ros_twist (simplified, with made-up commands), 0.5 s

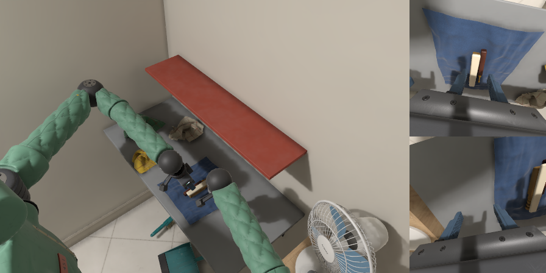R 712 -77 101, 18 1 -98, -7 100 0, 70. L 668 107 87, 36 2 -93, 1 100 3, 45. Base. Camera 285 -556 1164, 39 57 -72, 82 -57 0

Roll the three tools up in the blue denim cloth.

right_twist: {linear: {x: 0.000, y: 0.000, z: 0.000}, angular: {x: 0.00, y: 0.00, z: 0.00}}
right_gripper: {position: 0.070}
left_twist: {linear: {x: -0.021, y: 0.016, z: 0.048}, angular: {x: 0.06, y: 0.04, z: -0.16}}
left_gripper: {position: 0.045}
cmd_vel: {linear: {x: 0.000, y: 0.000}, angular: {z: 0.000}}
